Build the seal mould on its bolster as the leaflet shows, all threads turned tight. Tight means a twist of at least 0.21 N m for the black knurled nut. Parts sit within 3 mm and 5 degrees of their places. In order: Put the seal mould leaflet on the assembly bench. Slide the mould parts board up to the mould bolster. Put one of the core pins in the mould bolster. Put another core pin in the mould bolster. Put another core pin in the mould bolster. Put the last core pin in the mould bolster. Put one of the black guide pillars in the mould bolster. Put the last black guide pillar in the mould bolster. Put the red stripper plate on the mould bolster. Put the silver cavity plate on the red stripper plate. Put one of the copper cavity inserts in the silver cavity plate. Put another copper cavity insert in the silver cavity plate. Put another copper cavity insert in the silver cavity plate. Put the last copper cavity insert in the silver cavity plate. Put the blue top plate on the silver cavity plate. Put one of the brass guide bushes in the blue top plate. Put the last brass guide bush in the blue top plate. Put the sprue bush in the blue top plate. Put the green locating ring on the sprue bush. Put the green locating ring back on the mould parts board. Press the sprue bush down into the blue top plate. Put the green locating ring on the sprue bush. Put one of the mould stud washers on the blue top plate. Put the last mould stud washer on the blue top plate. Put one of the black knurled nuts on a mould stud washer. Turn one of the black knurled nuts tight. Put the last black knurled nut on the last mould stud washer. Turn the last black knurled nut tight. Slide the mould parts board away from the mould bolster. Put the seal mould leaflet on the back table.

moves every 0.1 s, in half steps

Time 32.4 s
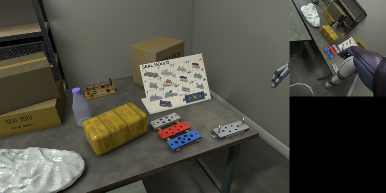C532 R596578367500600500429500570081t513490603i518589604m503590605r489590602l476588586e648510403

hold
R500496500
R500486500e500486500
R499474498e499472498
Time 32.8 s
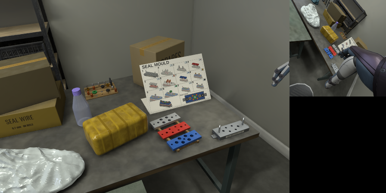C532 R596576367500600500429500570081t513490603i518589604m503590605r489590602l476588586e648509404

R499462498e499460498
R499452498e501456502
R500444500e504454502
R500448500e501456502
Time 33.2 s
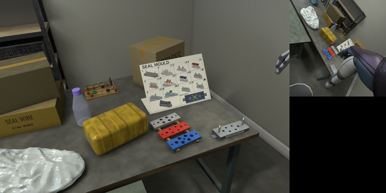C532 R596566367500600500429500570081t513490603i518589604m503590605r489590602l476588586e648500404

R499454498e500456500
R499458498e499456498
R499458498e499456498
R499458498e500456500
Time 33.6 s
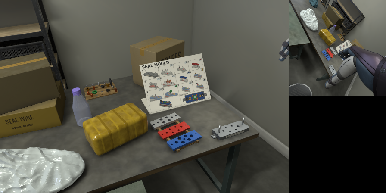C532 R596557367500600500429500570081t513490603i518589604m503590605r489590602l476588586e648491404

R499458498e500458500
R500460500e500458500
R500458500e500458500
R497458500e500458500
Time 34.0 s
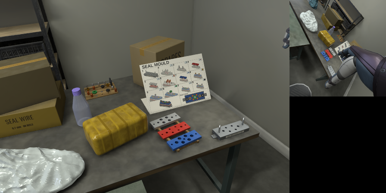C532 R596548367500600500429500570081t513490603i518589604m503590605r489590602l476588586e648482404

R497456500e500458500
R499460498e499458498
R500470500e496458498
R500484500e495472496
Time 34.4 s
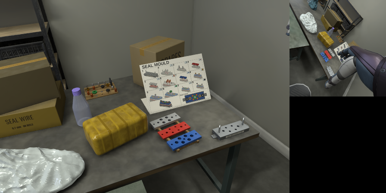C532 R596541367500600500429500570081t513490603i518589604m503590605r489590602l476588586e648473404

hold
R499500498
hold
hold
hold
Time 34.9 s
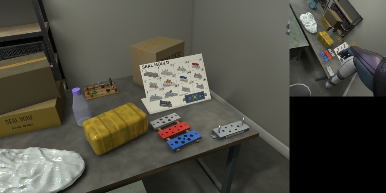C532 R596541367500600500429500570081t513490603i518589604m503590605r489590602l476588586e648472403

B505502500
B513506499
B522511498
B531515498
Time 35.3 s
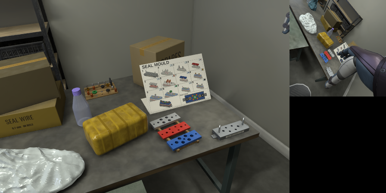C532 R592540369499600500429499571081t513490603i518589604m503590605r489590602l476588586e642472405

B539518498
B547522498
B552525497
B556527496
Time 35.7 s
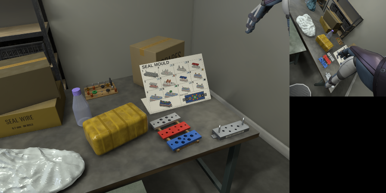C532 R571540377500600500430500571081t513490603i518589604m503590605r489590602l476588586e623472413

B559528496
B561529496
B562529497
B561529497
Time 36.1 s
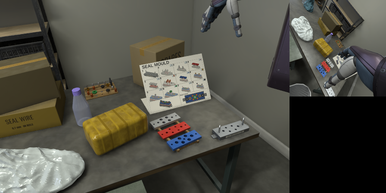C532 R544540387500600500430500572081t513490603i518589604m503590605r489590602l476588586e596472423

B559527496
B554525496
B550523497
B543521498
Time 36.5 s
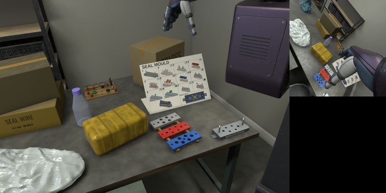C532 R518541398500600500431500573081t513490603i518589604m503590605r489590602l476588586e572472432

B535517498
B527513498
B518509499
B510505499
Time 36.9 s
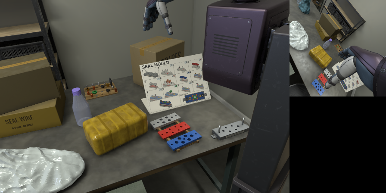C532 R505541403500600500432500573081t513490603i518589604m503590605r489590602l476588586e560472437

hold
hold
hold
hold
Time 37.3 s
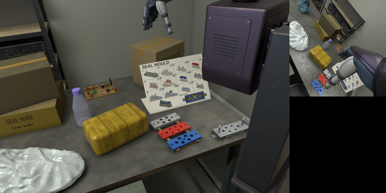C532 R506540403500600500432500573081t513490603i518589604m503590605r489590602l476588586e559472438

hold
hold
hold
hold
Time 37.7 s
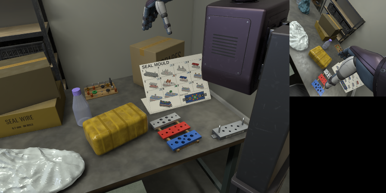C532 R505540403500600500432500573081t513490603i518589604m503590605r489590602l476588586e559472438

hold
R500502497497500500500
R501504494493500498500
R504508489485502494500
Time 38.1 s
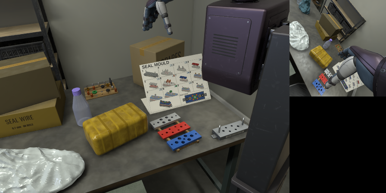C532 R506541403500600498432502573081t513490603i518589604m503590605r489590602l476588586e559472438

R506512482477504491500
R509514477470504489500
R511514470462506485500
R516512463452508483500
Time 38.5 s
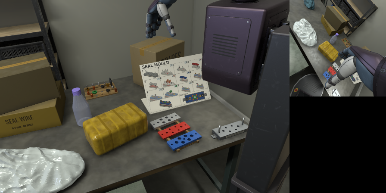C532 R508543397508597477435523573081t513490603i518589604m503590605r489590602l476588586e556475445

R518506459446510480500
R520500455441512476500
R518490453433516473500
R517478452427520469500
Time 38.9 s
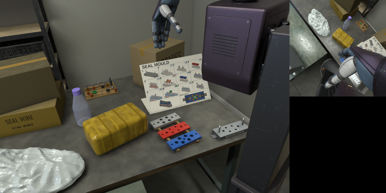C532 R512543388517581444446555563081t513490603i518589604m503590605r489590602l476588586e551484457

R512464456424522465500
R508450462419526459500
R499438474415530454500
R489428491412532448500
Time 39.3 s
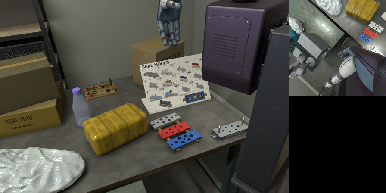C532 R514531378518525405479596521081t513490603i518589604m503590605r489590602l476588586e547500473

R475422511411534444500
R460420533408536436500e506620563
R445426559407538432500
R432440583407538426500
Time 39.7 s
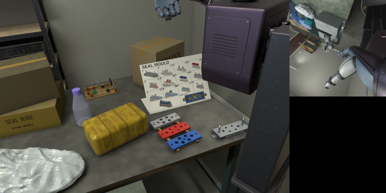C532 R506513385488460409519589458081t513490603i518589604m503590605r489590602l476588586e548524485

R421462608408538421500
R413492627408536418500
R412528641410534414500
R414564650409532409500
